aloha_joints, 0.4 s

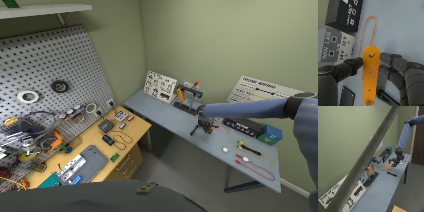R joints 81 24 -124 95 -75 -50 6, 799 -261 104, 50 -45 -74, -80 10 -60, 32, tips 0 -27 175, 15 27 177, -15 27 178. Torso joints 903. Base. Camera 135 21 959, 65 22 -73, 32 -95 0
[1.416, 0.424, -2.164, 1.665, -1.314, -0.866, 0.108, 0.21, 0.000, -0.027, 0.175, 0.015, 0.027, 0.177, -0.015, 0.027, 0.178, 0.903, 0.000, 0.000, 0.000]

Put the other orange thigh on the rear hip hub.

[1.418, 0.416, -2.176, 1.664, -1.317, -0.886, 0.094, 0.11, 0.000, 0.002, 0.163, 0.015, 0.003, 0.169, -0.015, 0.003, 0.169, 0.903, 0.000, 0.000, 0.000]
